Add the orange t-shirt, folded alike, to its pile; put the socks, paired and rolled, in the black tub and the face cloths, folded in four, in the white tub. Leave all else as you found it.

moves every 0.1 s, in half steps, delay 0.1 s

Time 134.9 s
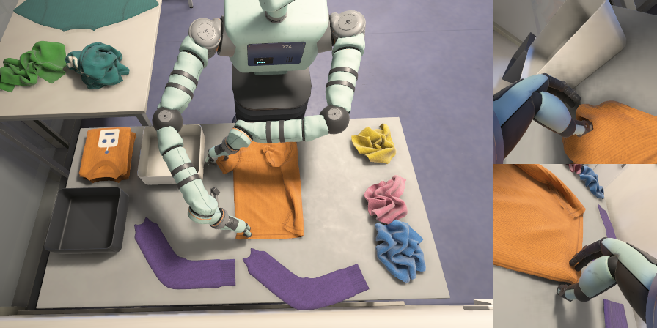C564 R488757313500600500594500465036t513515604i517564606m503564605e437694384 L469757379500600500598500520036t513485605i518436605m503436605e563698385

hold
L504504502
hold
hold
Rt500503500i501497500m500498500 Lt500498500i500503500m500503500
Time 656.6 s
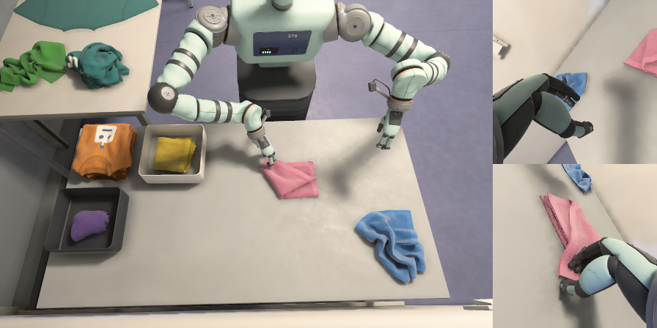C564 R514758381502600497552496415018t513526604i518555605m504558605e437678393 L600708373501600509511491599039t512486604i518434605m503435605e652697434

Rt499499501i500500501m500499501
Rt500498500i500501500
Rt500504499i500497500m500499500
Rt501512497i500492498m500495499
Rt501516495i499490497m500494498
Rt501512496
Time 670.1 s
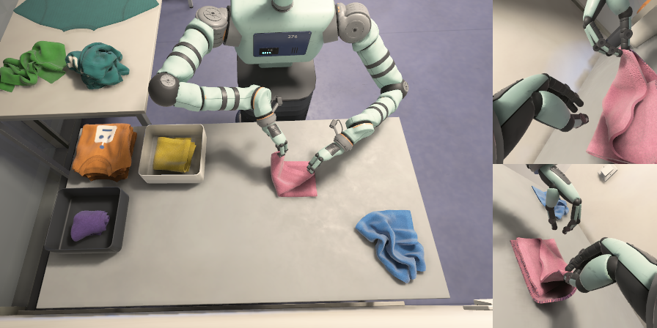C564 R523734377511598482548479415000t514535603i519548605m503547604e439667393 L552737361459585466565553554014t512474604i518447605m503447605e633732440

R477498513497494499500e472496511 L496502525496492505500t500505500i500495500m500496500
R478500515499492498500 L494504526496492505500t501502500i500498500m500498500
R478500515499492498500 L492508526498490504500t501504500i500496500m500496500
R477500513499494498500t500511496 L487512526497490502500i500498500m500498500
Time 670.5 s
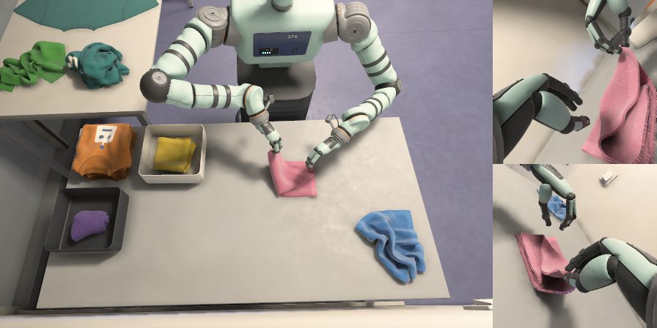C564 R519734380512597481553478418000t514535603i519548605m503547604e432667396 L551738367459582461560557557021t513478604i518443605m503444605e630739448

R479500512499494498500 L485514527495490503500t500504500i500497500m500496500
R480502514498492501500 L483518526496492505500t500502500m500498500
R480504514498492501500 L478524526496492505500t500503500i500497500m500497500
R485504513499494498500 L478526526495492503500
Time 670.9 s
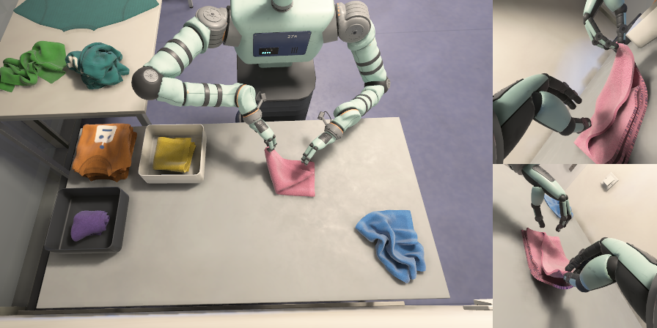C564 R515735382514597481557477421000t514535603i519548605m503547604e428667398 L548741371459580456555560559027t513481604i518441605m503440605e625744455

R491500508499496498500 L485514518t500502500
R496498505 L494502506500498500500
hold
hold
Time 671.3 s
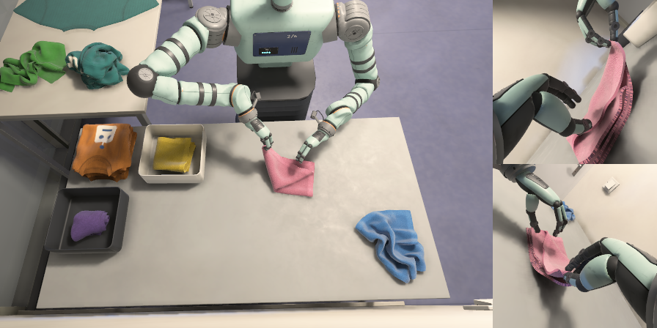C564 R512736383515597481559476423000t514535603i519548605m503547604e424668400 L545745374460579453552561560031t513483604i518439605m503439605e619748462

hold
hold
L493500504500494500500t500501500i500499500m500499500
L487504505500490500500t500502500i500498500m500498500
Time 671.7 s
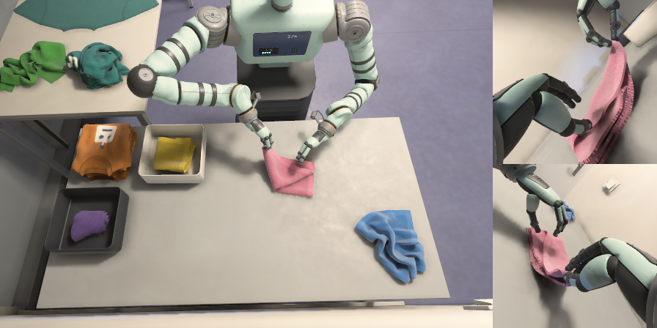C564 R512736383515597481559476423000t514535603i519548605m503547604e424668400 L544746374461579453550561561032t513483604i518438605m503438605e617749462

L483504507500488500500
L483502507500486500500t500502500i500498500m500498500
L484502504500486500500
L484502504500488500500t500502500i500498500m500498500
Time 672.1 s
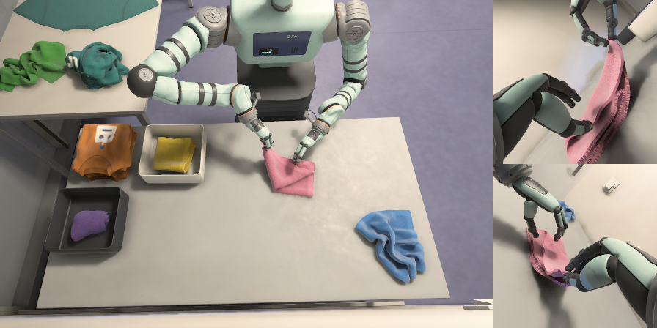C564 R512736383515597481559476423000t514535603i519548605m503547604e424668400 L541747375466579449544561566036t513485604i518436605m503436605e606754468

L484502504500488500500
L485502506500488500500t500502500m500498500e458508519
L485504506498488501500e463506516
L485504506498488501500e467504514
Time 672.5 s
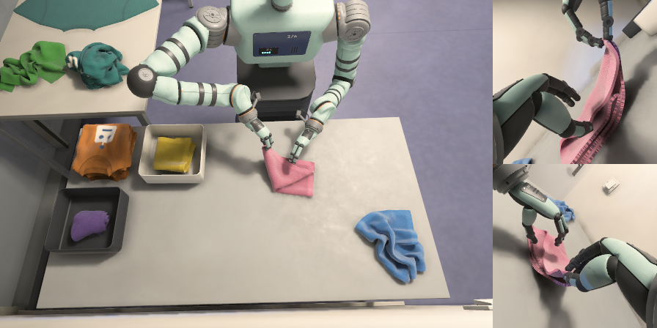C564 R512736383515597481559476423000t514535603i519548605m503547604e425668400 L538748376470579446538562569039t512486604i518435605m503434605e596756472

L492500502500492500500e478502506
Le493500500
hold
hold
hold
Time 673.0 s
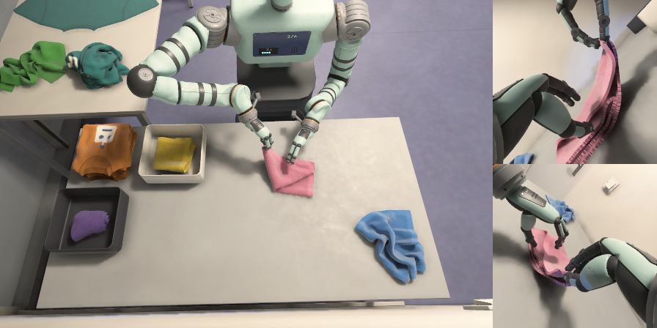C564 R512736383515597481559476423000t514535603i519548605m503547604e424668400 L537748376472579445535561571040t512487604i518435605m503434605e594756474

L494500501496498500500e496500500
L487504501494496501500e493500504
L488504500495496503500e492500502
L490502499495496503500e496500500
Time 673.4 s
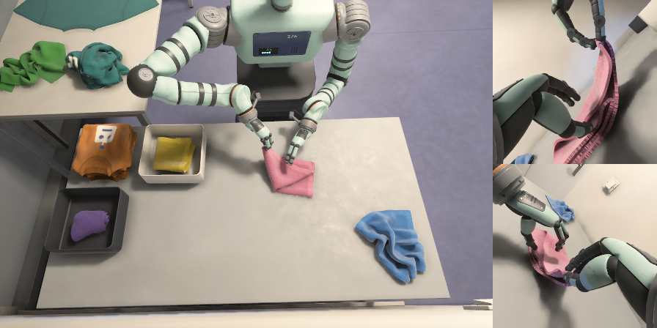C564 R512736383515597481559476423000t514535603i519548605m503547604e424668400 L535749376473577442533564569040t512487604i518435605m503434605e592756475

L493504495493496504500e499500498
L496502493493498504500e502500496
L498502492495498503500e503500494
L498500492494498501500e502500492
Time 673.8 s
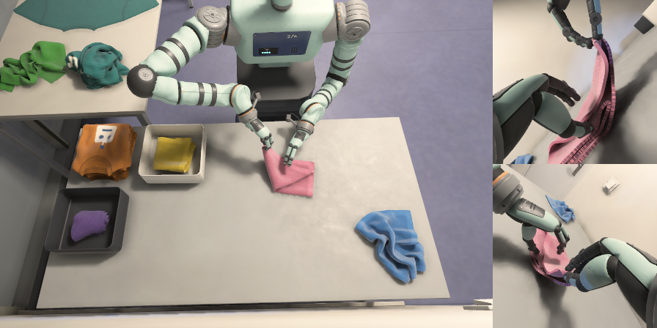C564 R512736383515597481559476423000t514535603i519548605m503547604e424668400 L533750374472573438530568567040t512487604i518435605m503434605e593756474

L497500490494498501500e501502490
L496498489e498502488
L496496489
L498498488498500501500
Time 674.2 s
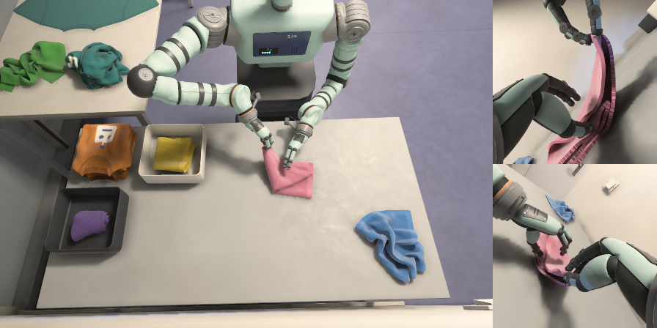C564 R512736383515597481559476423000t514535603i519548605m503547604e424668400 L532751371472572436529570565040t512487604i518435605m503434605e592756472

L499498489
L497496490
L497496490
L498496492
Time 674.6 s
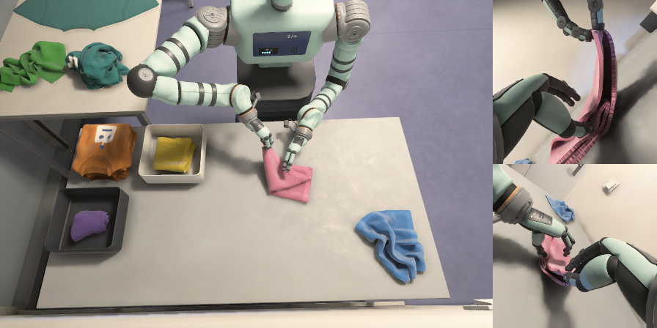C564 R512736383515597481559476423000t514535603i519548605m503547604e424668400 L532751368472571435529570565040t512487604i518435605m503434605e591756470

L496496493t501501500
L497496495
L500494496
L500494496
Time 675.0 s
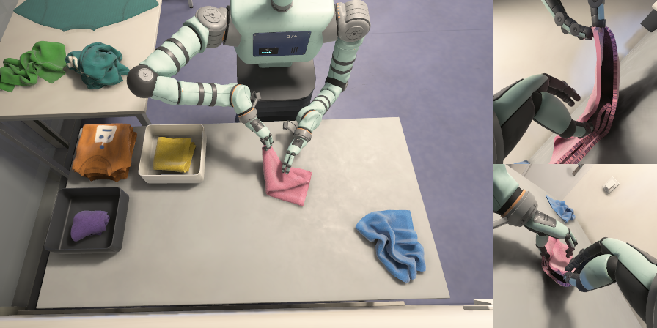C564 R512736383515597481559476423000t514535603i519548605m503547604e424668400 L531750367472571435529570565040t513487604i518435605m503434605e591756468

L500492496
L499492498t499500500
L500490500
L501488502e510500490
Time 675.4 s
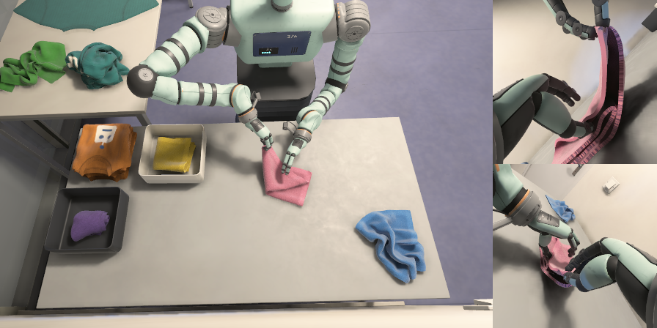C564 R512736383515597481559476423000t514535603i519548605m503547604e424668400 L531749366472571435529570565041t513488604i518435605m503434605e590756466

hold
hold
hold
L500498500497500502500t500499500m500501500
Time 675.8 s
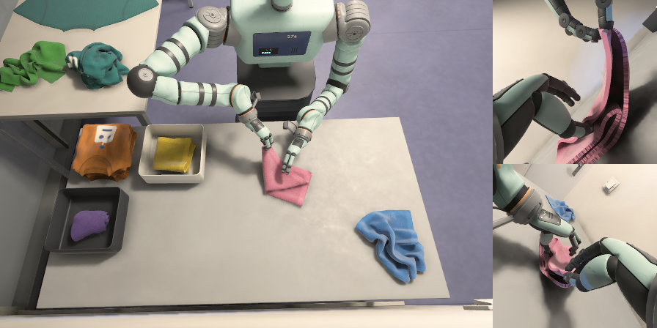C564 R512736383515597481559476423000t514535603i519548605m503547604e424668400 L531748366472571435529570565041t512488604i518435605m503434605e591756466

L499502498495500503500
L501502497493500504500i500501500
L501502497493500504500
L500500496t500495500i499503500m500502500
